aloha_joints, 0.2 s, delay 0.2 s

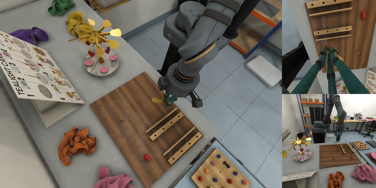R joints -56 37 14 124 -12 49 65, 421 225 139, 1 1 -100, 86 51 2, 14. Torso joints 714. Base. Camera 708 310 700, -35 -29 -89, -75 66 8
[-0.974, 0.643, 0.237, 2.162, -0.213, 0.847, 1.137, 0.11, 0.714, 0.000, 0.000, 0.000]

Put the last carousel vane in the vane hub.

[-0.690, 0.602, 0.079, 2.164, -0.281, 1.037, 0.484, 0.06, 0.714, 0.000, 0.000, 0.000]
